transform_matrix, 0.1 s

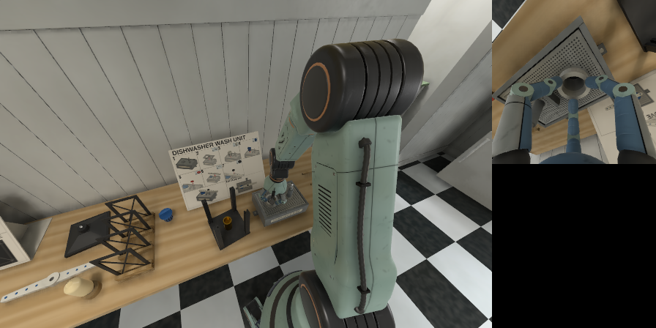R 336 -138 95, 4 -1 -100, 97 25 3, 41, tips 0 -29 147, 25 14 146, -25 13 147. Base. Camera 40 170 724, 61 -35 -71, -50 -86 0
matrix: -0.246 0.968 0.038 0.336 0.969 0.247 -0.009 -0.138 -0.018 0.034 -0.999 0.095; gripper: 0.041; thumb: 0.000 -0.029 0.147; index: 0.025 0.014 0.146; middle: -0.025 0.013 0.147
base: 0.000 0.000 0.000

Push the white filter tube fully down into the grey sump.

matrix: -0.246 0.969 0.031 0.337 0.969 0.246 -0.005 -0.138 -0.013 0.029 -0.999 0.094; gripper: 0.043; index: 0.025 0.014 0.147; middle: -0.026 0.016 0.148
